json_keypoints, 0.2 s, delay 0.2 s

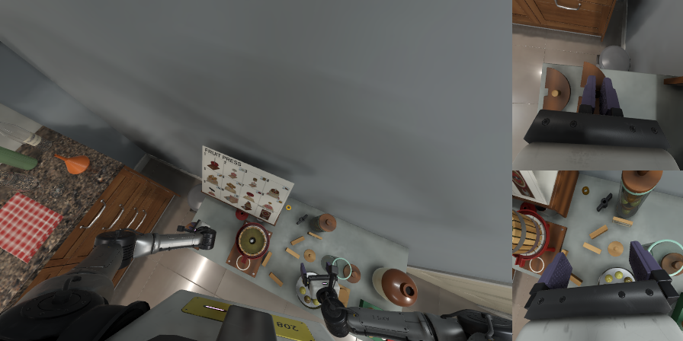R 146 -246 239, 62 15 -77, 23 -97 0, 94. L 201 341 80, 21 68 -71, 96 -29 0, 11. Base. Head 11 69. Camera 215 11 1022, 36 7 -93, 19 -98 0
{"right": {"points": [71.3, -263.6, 331.3, 133.3, -190.6, 239.3, 159.2, -301.7, 239.3]}, "left": {"points": [176.1, 260.1, 164.4, 215.6, 336.9, 79.6, 186.2, 345.8, 79.5]}, "base": [0.0, 0.0, 0.000], "head": [0.195, 1.199]}

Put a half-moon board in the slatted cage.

{"right": {"points": [70.9, -263.8, 331.3, 133.0, -190.8, 239.2, 158.8, -301.9, 239.2]}, "left": {"points": [142.0, 242.5, 204.2, 197.1, 307.7, 119.3, 180.3, 318.7, 119.2]}, "base": [0.0, -0.2, 0.000]}
